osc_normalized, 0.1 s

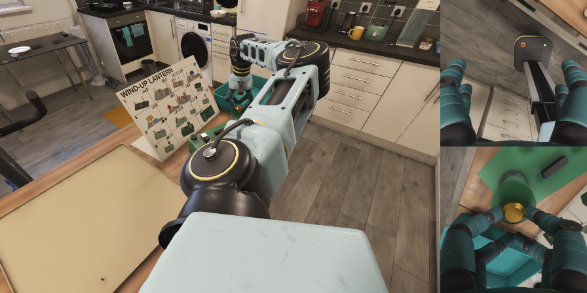R 73 -776 185, 1 -9 -100, 100 6 0, 20, tips 18 -18 130, 19 18 131, -19 5 126, -19 -5 126. L 328 226 344, 0 0 -100, 0 -100 0, 112, tips 19 66 131, 19 -66 131, -19 -66 131, -19 66 131. Base. Head -83 44. Camera 61 -84 622, 9 -71 -69, -99 -12 0

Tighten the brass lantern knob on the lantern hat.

[-0.021, 0.013, 0.000, 0.002, -0.001, -0.319, 0.91, -0.002, -0.016, 0.009, 0.000, 0.020, 0.012, 0.000, 0.011, 0.009, 0.000, -0.010, 0.009, 0.000, 0.000, 0.000, 0.000, 0.000, 0.000, -1.00, 0.000, 0.000, 0.000, 0.000, 0.000, 0.000, 0.000, 0.000, 0.000, 0.000, 0.000, 0.000, 0.000, 0.000, 0.000, 0.000, 0.000]
